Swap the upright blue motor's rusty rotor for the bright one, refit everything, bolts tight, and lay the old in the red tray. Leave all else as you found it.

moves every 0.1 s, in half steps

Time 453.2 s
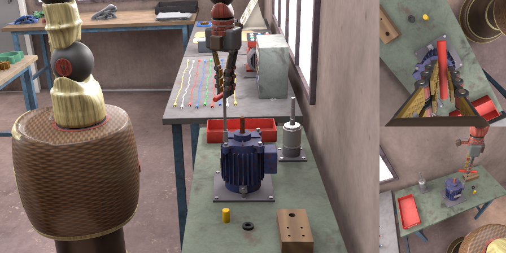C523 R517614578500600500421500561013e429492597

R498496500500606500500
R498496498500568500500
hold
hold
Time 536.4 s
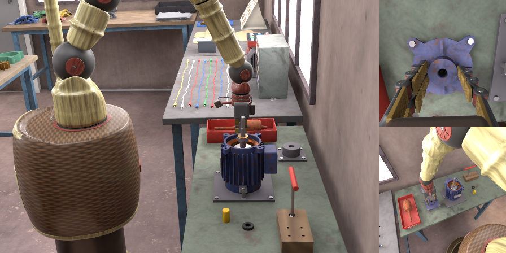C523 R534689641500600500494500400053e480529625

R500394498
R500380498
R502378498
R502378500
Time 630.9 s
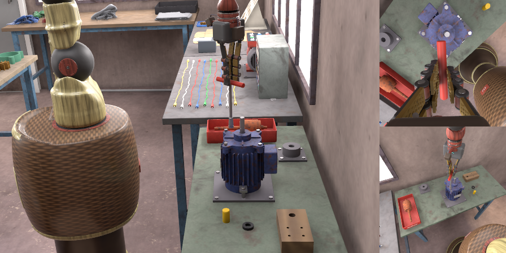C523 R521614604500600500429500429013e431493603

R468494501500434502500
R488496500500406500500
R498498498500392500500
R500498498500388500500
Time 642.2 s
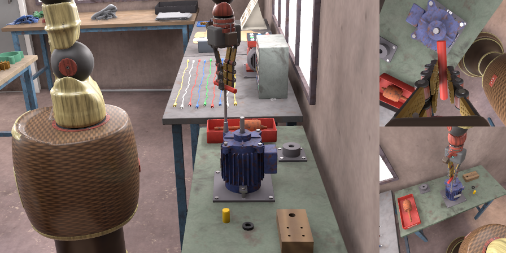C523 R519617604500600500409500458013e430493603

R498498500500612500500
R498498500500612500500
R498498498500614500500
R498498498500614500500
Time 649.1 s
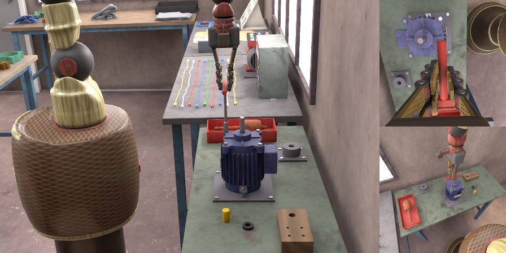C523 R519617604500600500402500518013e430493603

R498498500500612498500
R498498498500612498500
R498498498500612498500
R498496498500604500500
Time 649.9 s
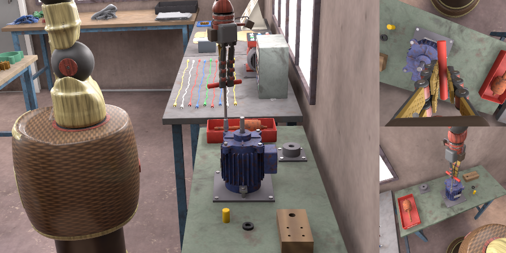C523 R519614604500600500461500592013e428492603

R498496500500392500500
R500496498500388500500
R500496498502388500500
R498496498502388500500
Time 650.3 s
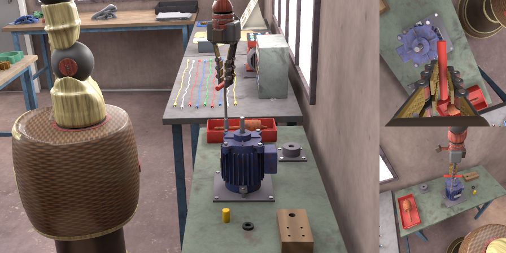C523 R519614604500600500407500536013e428492603

R498496498500388500500
R498496498500388500500
R498496500500388500500
R498496498500388500500
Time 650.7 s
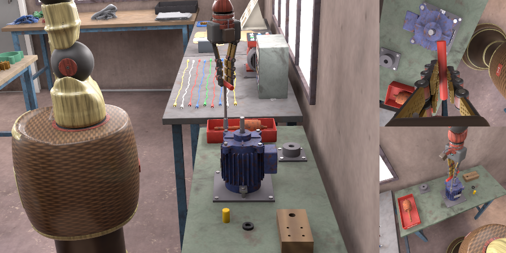C523 R519614604500600500410500457013e428492603

R498496498500388500500
R498496498500388500500
R498496498500386500500
R498498498500386500500
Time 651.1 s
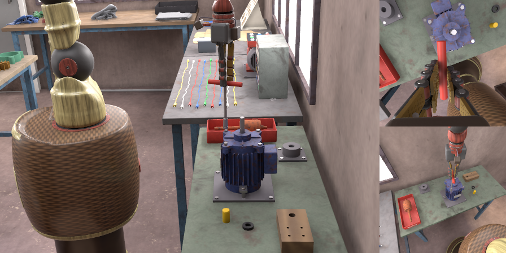C523 R519614604500600500471500404013e428492603

R498496498502388500500
R498496498502388500500
R498496498500388500500
R498498500500388498500
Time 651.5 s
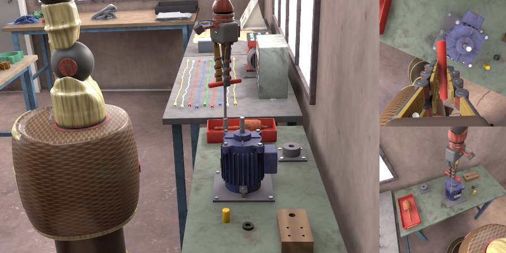C523 R519614604500600500550500413013e429492603

R498496500500388498500
R498496498500388500500
R498496498500388500500
R500498498500388500500
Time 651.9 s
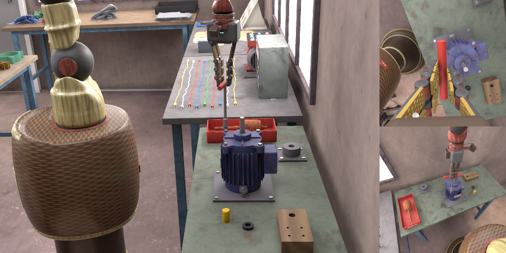C523 R519614604500600500597500477013e428492603

R498496498500388500500
R498496498500388500500
R498496500502388500500
R498496500502394500500
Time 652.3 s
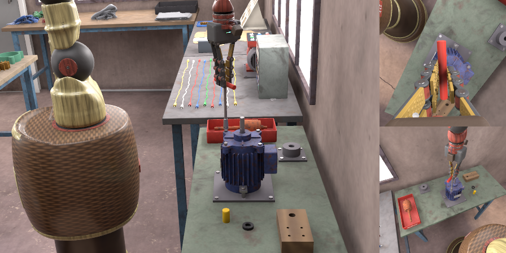C523 R519614604500600500583500556013e429492603

R498496498500432498500
R498496498500474498500
hold
hold
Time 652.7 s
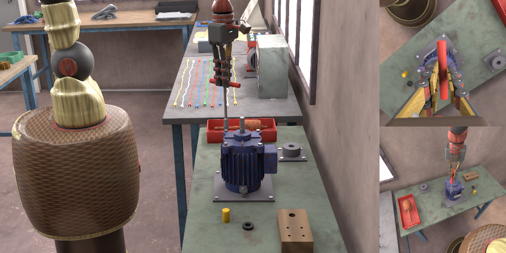C523 R519614604501600500562500578013e428492603

R498500498
R498506498
R496512501
R496514501
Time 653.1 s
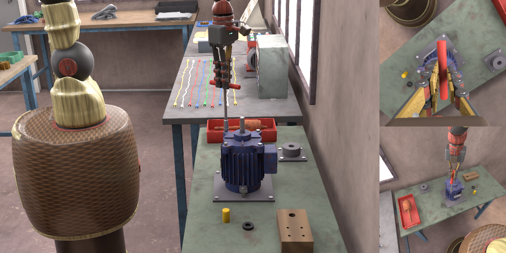C523 R519616604501600500563500578013e429492603

R498510498
hold
hold
R498498498500500500500
hold
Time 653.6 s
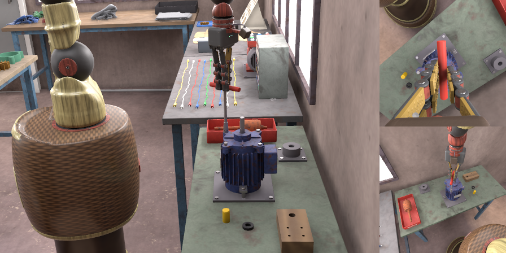C523 R519617604500600500563499578013e430493603

R498498498500506500500
R498498498500544500500
R498498498500586500500
R498498498500608500500
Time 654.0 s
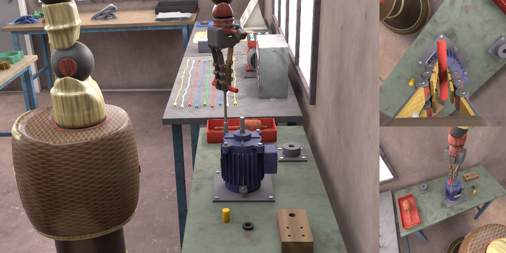C523 R519617604501600500584499555013e430493603

R498498498500612500500
R498498498500612502500
R498498498500612502500
R498498500500614502500
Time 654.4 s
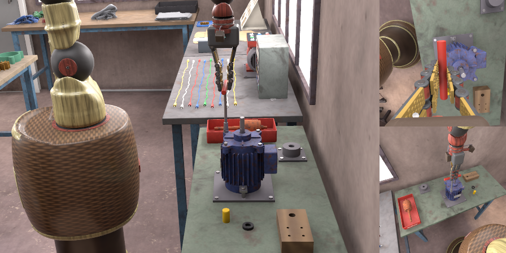C523 R519617604501600500597500476013e430493603

R498498500500614500500
R498498498500612500500
R498498498500612500500
R498498498500612500500
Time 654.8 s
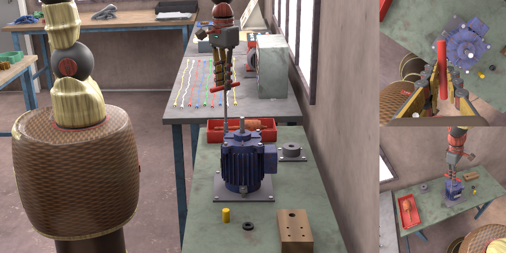C523 R519617604501600500557500418013e430492603

R498498498500612500500
R498498498500612500500
R498498498502614500500
R498498498502614500500
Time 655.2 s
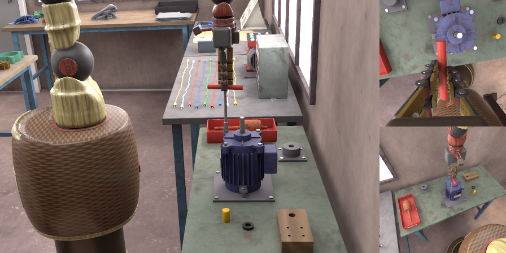C523 R519617604500600500479500402013e430492603

R498498500500612500500
R498498500500612500500
R498498500500612500500
R498498498502612500500
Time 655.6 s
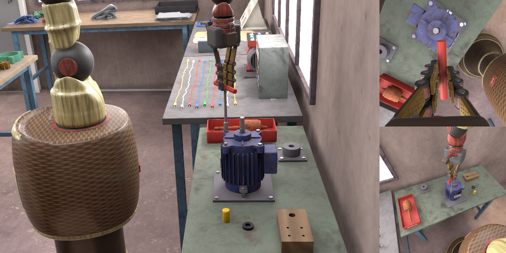C523 R519618604500600500414500449013e430493603

R498498498502612500500
R498498498500614500500
R498498500500614500500
R498498500500612500500
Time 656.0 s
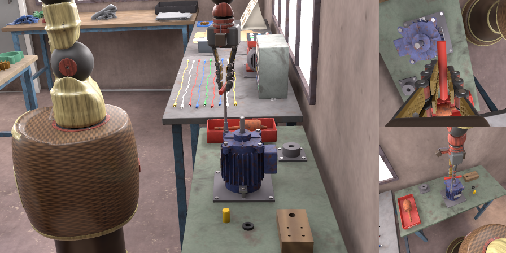C523 R519618604500600500408500538013e430493603

R498498498500612500500
R498498498500612500500
R498496498500604500500
R498486498500566500500
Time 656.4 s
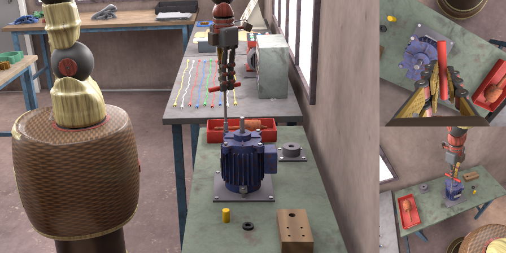C523 R519618604500600500463500593013e430493603

R498476498500518500500
R498476498500460500500
R500486500500414498500
R500496500500392500500
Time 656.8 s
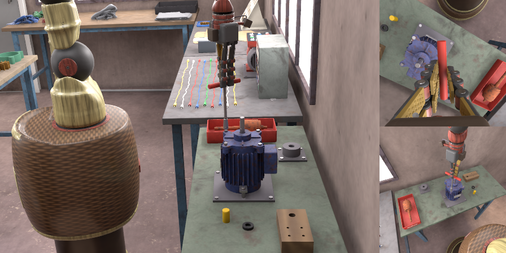C523 R519614604500600500453500588013e428492603

R498498500500388500500
R498496498502388500500
R498496498502388500500
R498496498502388500500
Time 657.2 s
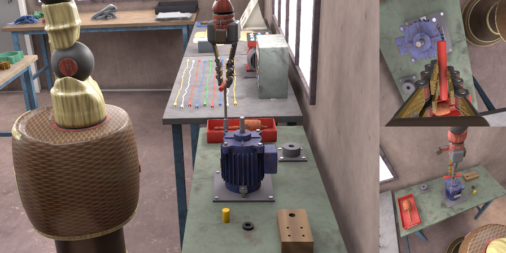C523 R519615604500600500404500527013e429492603

R498496498500388500500
R498496498500388500500
R498496498500388500500
R498496498500388500500
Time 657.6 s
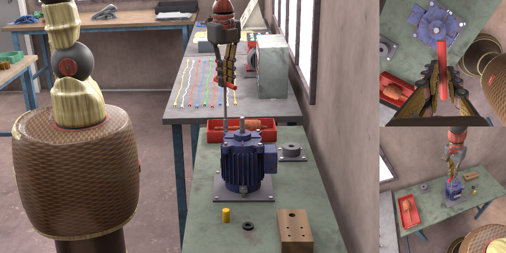C523 R519615604500600500415500448013e429492603

R498496498502388500500
R498496500502388500500
R498496498500388498500
R498496498500386498500
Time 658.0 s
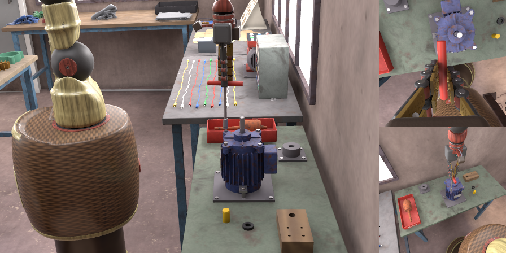C523 R519614604500600500490500400013e428492603

R498496498500386500500
R500496498500388500500
R500498500500388500500
R498496500500388500500
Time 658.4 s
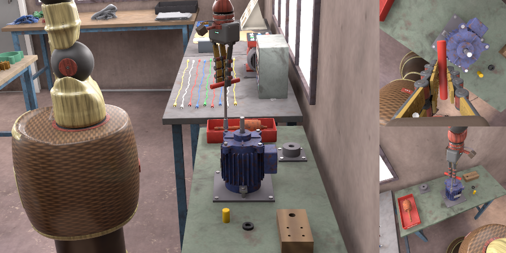C523 R519614604500600500558500419013e429492603

R496496499500388500500
R498496498502388500500
R498496498502388500500
R498496498500388498500
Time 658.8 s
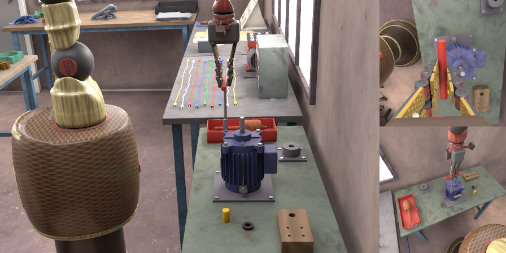C523 R519614604500600500600500498013e429492603

R498496498500388498500
R498496498500388500500
R498496498500394500500
R498498500500432500500
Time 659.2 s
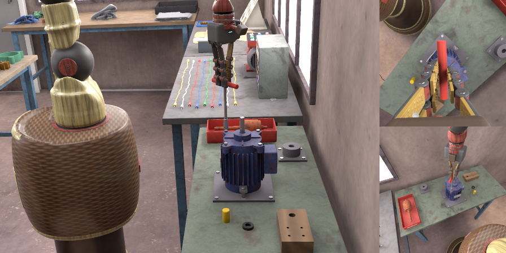C523 R519614604500600500577500564013e429492603

hold
R498496498502496500500
hold
hold
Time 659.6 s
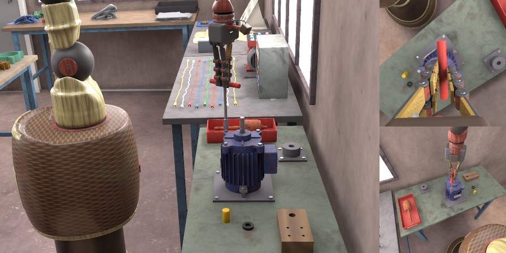C523 R519615604500600501562499578013e429492603

R498500498
R498506500
R498512500
R498514498
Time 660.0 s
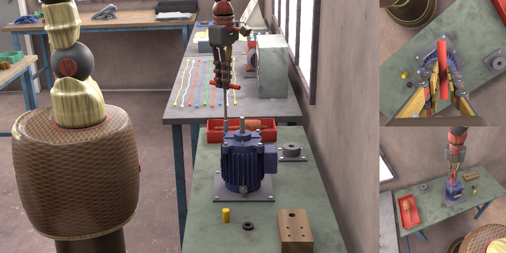C523 R519616604500600501563500578013e430492603

R498508498
hold
hold
R498498498498544500500
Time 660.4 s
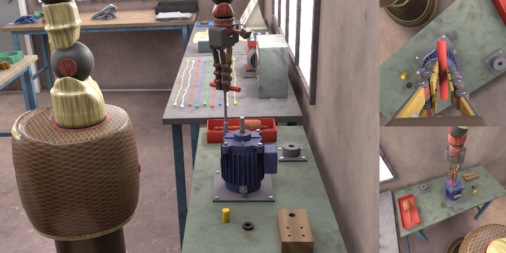C523 R519617604500600501563499578013e430493603

R498498498498590500500
R498498498500610500500
R498498498500612500500
R498498498500612500500
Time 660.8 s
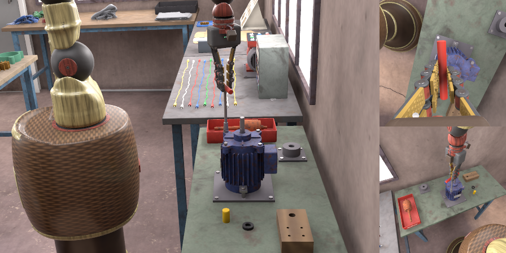C523 R519617604500600500599500517013e430493603

R498498498500612500500
R498498498500612500500
R498498498500614500500
R498498498500612500500
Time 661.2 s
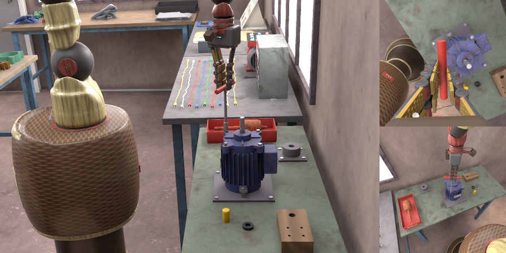C523 R519617604501600500580500439013e430492603

R498498498500612500500
R498498498500612502500
R498498500500612502500
R498498500500612500500
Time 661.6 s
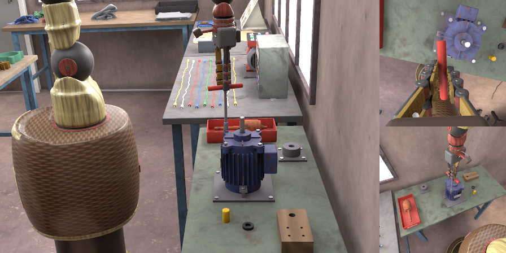C523 R519617604500600500510500401013e430493603

R498498498500612500500
R498498498500612500500
R498498498500612500500
R498498498500612500500
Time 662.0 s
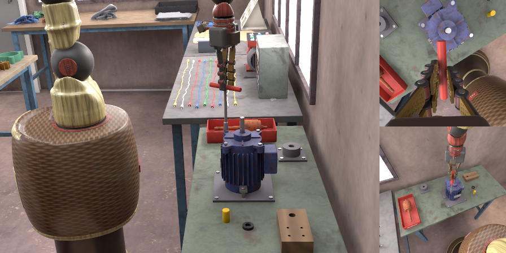C523 R519617604500600500435500424013e430493603

R498498498500614500500
R498498498500614500500
R498496500500604500500
R498486500500566500500
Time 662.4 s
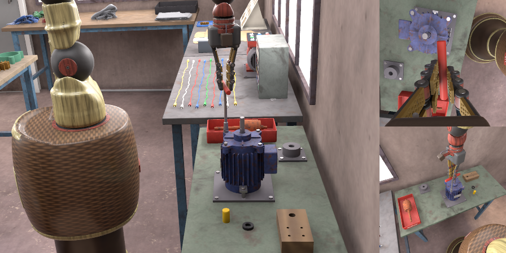C523 R519617604500600500400500495013e430493603

R498476500500518500500
R498478498502464498500
R498488498502422498500
R498496498500404500500
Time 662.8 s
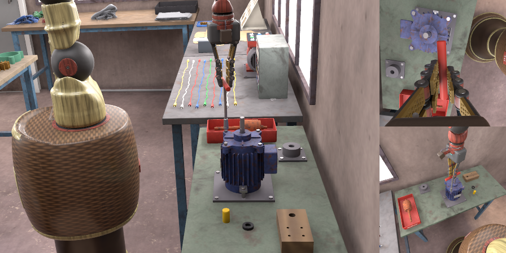C523 R519615604501600500401501487013e428492603

R500496498500400500500
R500496498500400500500
R498496498500400500500
R498496498500400500500
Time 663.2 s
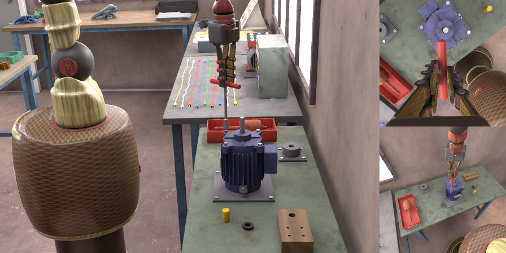C523 R519615604500600500442500418013e429492603

R498496500500400500500
R498496500500400500500
R498496498500400500500
R498496498502400500500
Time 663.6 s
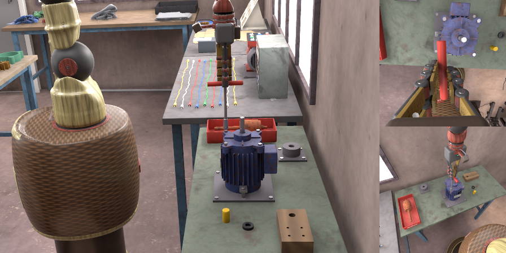C523 R519615604500600500512500401013e429492603

R498496498502408500500
R498496498500442500500
R498496498500478498500
R498498498500496498500
